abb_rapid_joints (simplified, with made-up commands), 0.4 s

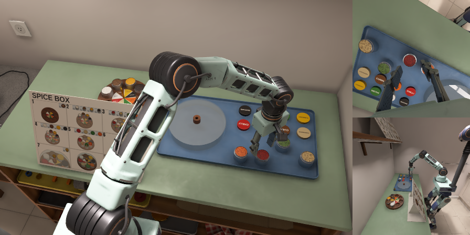R joints 20 53 -32 83 31 53 -102, 473 -373 98, 0 -1 -100, -67 74 0, 61. Torso joints 396. Base. Camera -165 -257 1043, 59 18 -79, 22 -97 -6
MoveAbsJ [19.8,53.0,-31.8,82.7,31.1,53.0,-102.0], v10, fine, tool0;
g_MoveTo 60.5;
Set_torso [395.6];
Set_base [0.0,0.0,0.0];

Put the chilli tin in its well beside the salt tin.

MoveAbsJ [20.7,54.9,-32.1,82.2,32.6,51.8,-103.7], v50, fine, tool0;
Set_base [0.0,0.2,0.0];
